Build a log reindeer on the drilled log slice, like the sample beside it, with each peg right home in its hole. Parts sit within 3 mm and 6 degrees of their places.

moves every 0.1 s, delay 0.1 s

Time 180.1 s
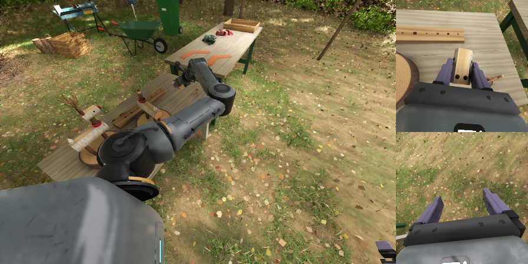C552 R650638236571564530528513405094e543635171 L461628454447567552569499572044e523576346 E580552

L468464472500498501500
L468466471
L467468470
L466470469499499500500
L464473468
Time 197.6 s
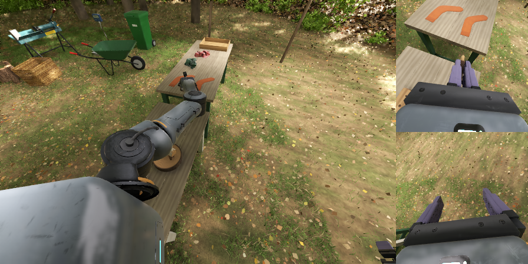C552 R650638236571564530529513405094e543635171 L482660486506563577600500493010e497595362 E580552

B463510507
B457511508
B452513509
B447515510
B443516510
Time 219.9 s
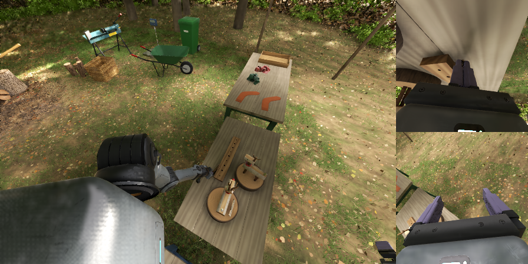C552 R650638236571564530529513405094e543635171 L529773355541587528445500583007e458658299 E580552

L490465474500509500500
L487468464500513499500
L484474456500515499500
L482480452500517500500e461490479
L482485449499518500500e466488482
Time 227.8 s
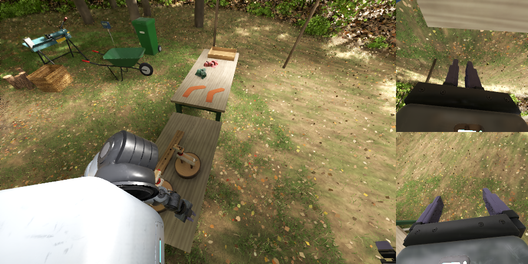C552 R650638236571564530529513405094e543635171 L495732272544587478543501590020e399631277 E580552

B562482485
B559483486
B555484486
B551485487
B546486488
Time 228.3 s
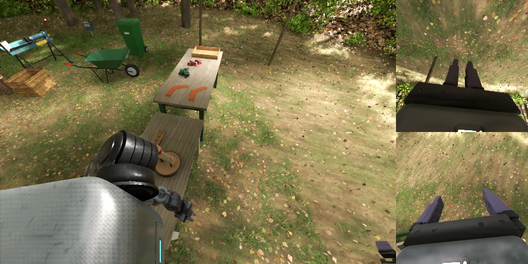C552 R650638236571564530529513405094e543635171 L495732272544587478543501590020e399631277 E580552

B541488490
B536490491
B531491492
B525493494
B518495496
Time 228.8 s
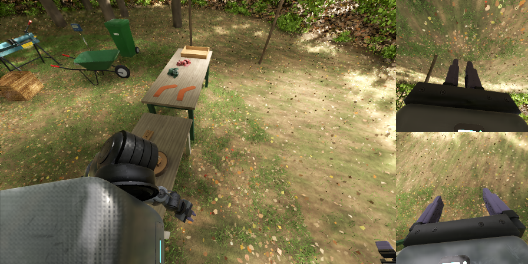C552 R650638236571564530529513405094e543635171 L495732272544587478543501590020e399631277 E580552

B512497497
B506498498
hold
hold
hold
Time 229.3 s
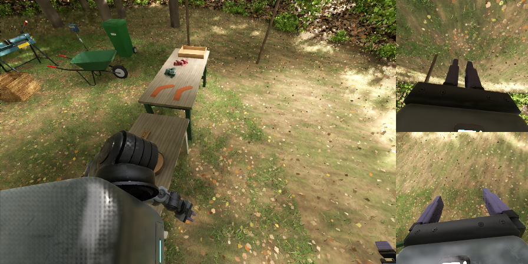C552 R649638236571564530529513405094e543635171 L495732272544587478543501590020e399630277 E580552

hold
hold
hold
R500502500 L500502500
R500507500e500507500 L500507500e500507500
R500514500e500515501 L500514500e500515500
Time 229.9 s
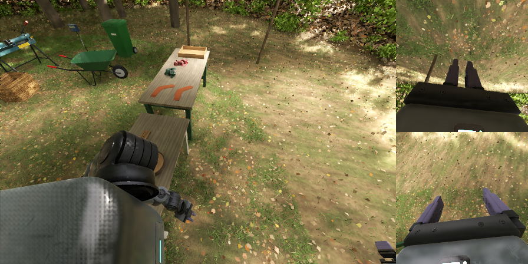C552 R650639236571564530528513405094e543635170 L495733272544587478543501590020e399631277 E580552

R500520500e500520500 L500519500e500520500
R500524500e500521498 L500524500e501522500
R500525500e499522498 L500525500e502523500
R500524500e499521499 L500523500e501522500
R500521500e500520500 L500521500e500521500
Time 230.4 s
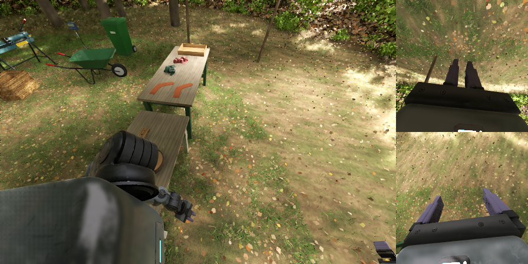C552 R650640236571564530528513405094e543635170 L495734272544587478543501590020e400631278 E580552

R500520500e500520500 L500520500e500521500
R500520500e500521500 L500520500e500520500
R500520500e500520500 L500520500e500520500
R500520500e500520500 L500520500e500520500
R500519500e500520501 L500519500e499520500
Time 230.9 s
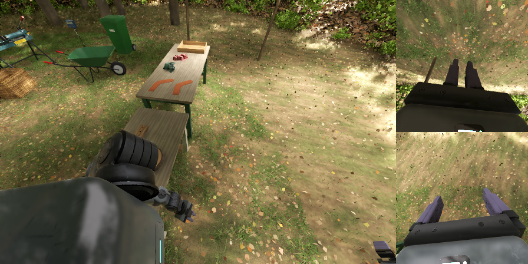C552 R650640236571564530528513405094e543635170 L495734272544587478543501590020e400631278 E580552

R500520500e500521500 L500520500e500520500
R500519500e500520500 L500519500e500520500
R500520500e500520500 L500520500e500520500
R500517500e500520501 L500518500e499519500
R499513500e501518503 L500513500e497516500
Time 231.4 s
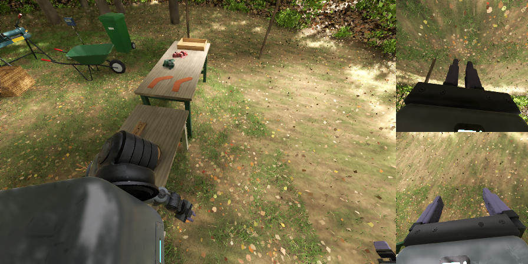C552 R650640236571564530528513405094e543635170 L495734272544587478543501591020e400631278 E580552

R500506500e501511502 L500506500e498509500
hold
hold
R500501500
hold
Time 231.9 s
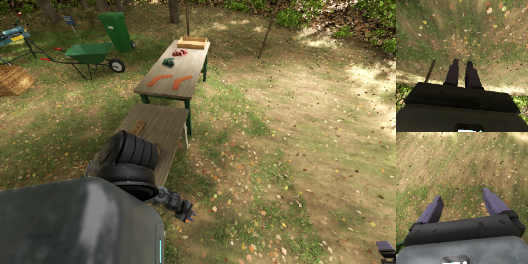C552 R650638236571564530529513405094e543635171 L495732272544587478543501590020e399630278 E580552

hold
L496500500500502500500
L490498499499505500500
L480496498498509501500
L472495497497514501500
L466494497497517501500
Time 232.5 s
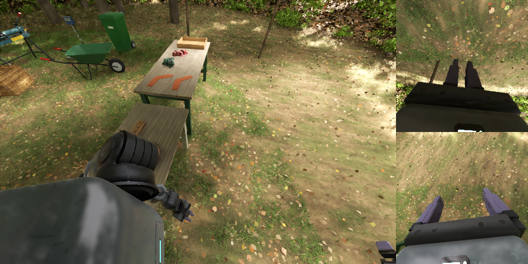C552 R650638236571564530528513405094e543635171 L488731271540587472552504585020e396627284 E580552

L463494497497518501500
L462495496496518501500
L462496496496518501500
L461496497496519501500e495488524
L461496496496519501500e497489523
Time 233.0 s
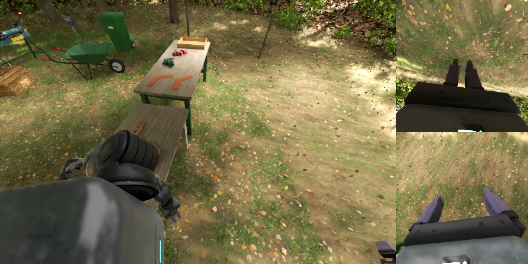C552 R649638236571564530528513405094e543635171 L468728269526585455578509562020e391620300 E580552

L461497496496518501500e499489524
L462497498497518501500e500490523
L462497498497519501500e501491522
L461497497496519502500e501492520
L461497497496518502500
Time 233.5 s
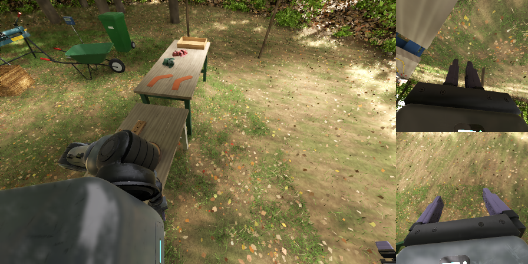C552 R649638236571564530528513405094e543635171 L446726267506582443594514531020e391614312 E580552

L461497498496518501500
L460497498497519501500
L461498499497519501500
L461498498496518501500
L461497499496518502500
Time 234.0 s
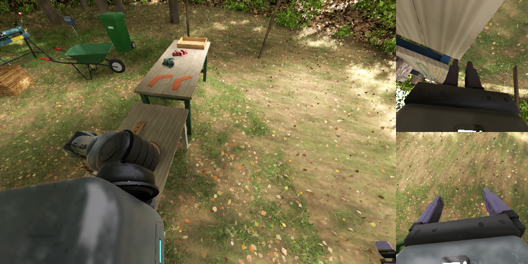C552 R649638236571564530528513405094e543635171 L424725266484578440599516495020e392611321 E580552

L461498500497518502500e503498508
L462498500497519501500e502498506
L461498498497519501500
L461498500497518501500
L462498500496518501500e507501511
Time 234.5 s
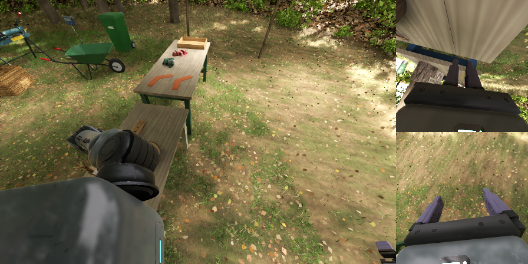C552 R649638236571564530528513405094e543635171 L403723265461574445590517460020e394609325 E580552

L462499500496519501500e513504518
L462499501497519501500e516505520
L462499501497518501500e516507517
L461499501497518502500e516509513
L462499501497518501500e515511510
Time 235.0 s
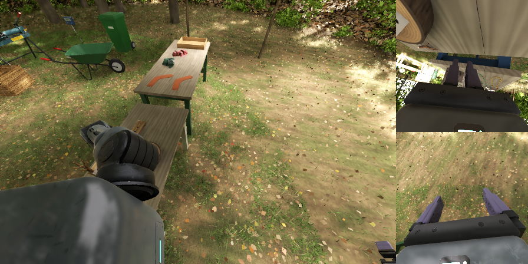C552 R649638236571564530528513405094e543635171 L381723265442570457570515430020e402613334 E580552

L462499501497519501500e512511505
L462499501497519501500e506511498
L462500501496518501500e500509492
L463500502496518501500e497508489
L463500501497518501500
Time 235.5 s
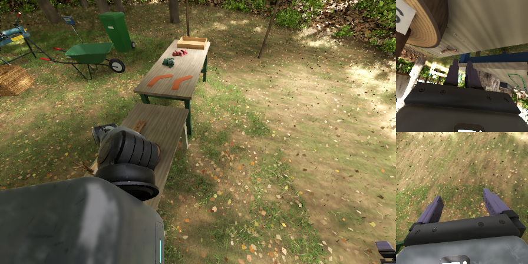C552 R649638236571564530528513405094e543635171 L360723266429566476541511409020e404618332 E580552

L463500501497518501500
L464501501497519501500
L464501502497519501500
L464502501497518501500
L464503501497518501500
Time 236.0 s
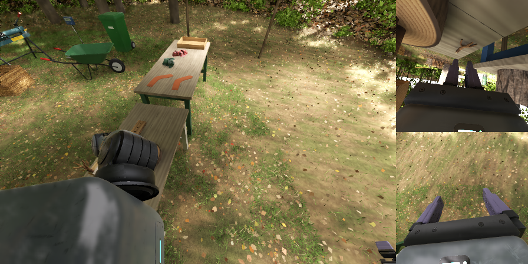C552 R649638236571564530528513405094e543635171 L340723266423564498507505400020e403624324 E580552

L467506501497517501500
L472509502497515501500
L482510502498510501500
L491509501499505500500
L497506500
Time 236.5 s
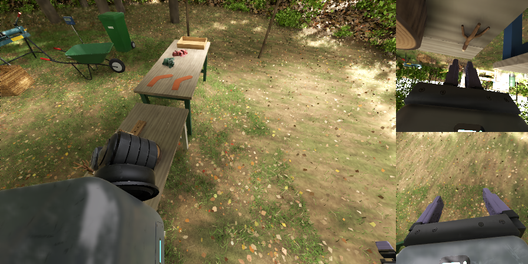C552 R649638236571564530528513405094e543635171 L325728267424563515481500402020e404631312 E580552

L499502500500501500500
hold
hold
L499504499500501500511
L498509498500503500500
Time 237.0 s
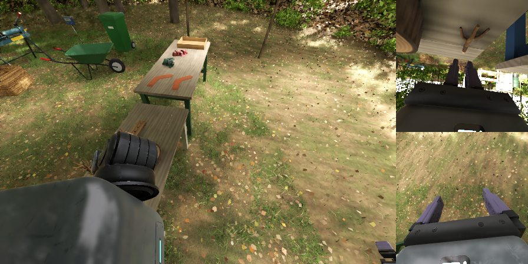C552 R649638236571564530528513405094e543635171 L325729267424563516479500402020e404632310 E580552

L495516497500503500500
L492521498500502501500
L491519501
L492516502501501500500
L494511503
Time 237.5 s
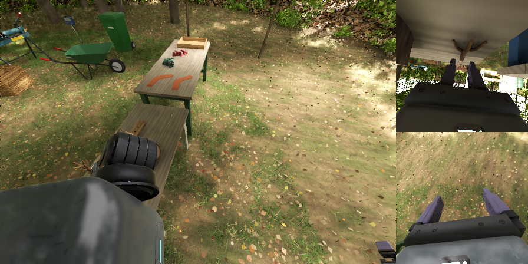C552 R650638236571564530528513405094e543635171 L321738266424562520475500403031e407638297 E580552

L497506500
hold
hold
hold
L499500500
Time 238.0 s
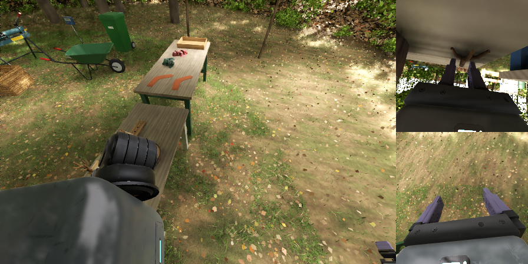C552 R649638236571564530528513405094e543635171 L320740267425562520474501403031e407639294 E580552

L498500500
L498500500
L498499501
hold
hold
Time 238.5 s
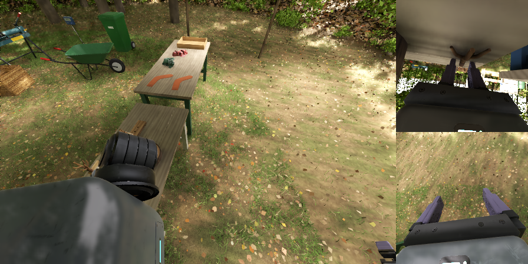C552 R649638236571564530528513405094e543635171 L319740267425562520474501403031e407638294 E580552

hold
L500501499500500500469
hold
L500500500
hold
hold
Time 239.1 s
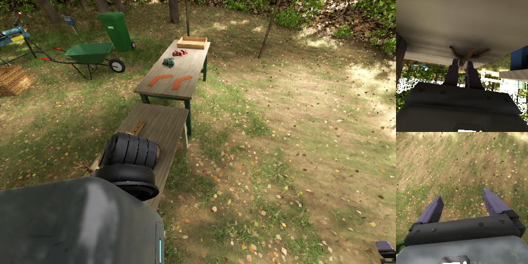C552 R649638236571564530528513405094e543635171 L319740267425562520474501403011e407639294 E580552

hold
hold
L500497500
L500492500
L499484499500499500500
L498478497500498500500
